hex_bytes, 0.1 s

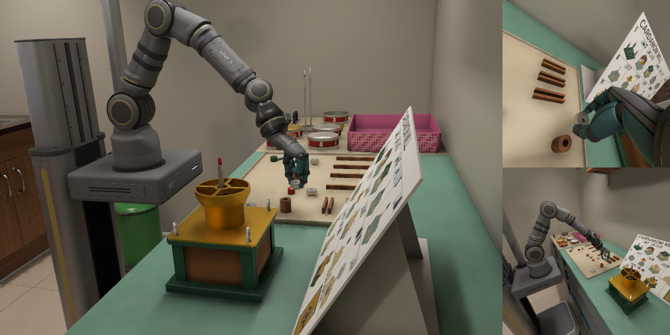R 83 322 940, 0 100 0, 61 0 -79, 11, tips 13 24 104, 12 57 105, 5 38 53. Base. Camera 1203, -2 29 96, 100 6 0

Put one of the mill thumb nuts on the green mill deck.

75B7FB71A80C7FD71AFFF800800800800800800800800800800800800
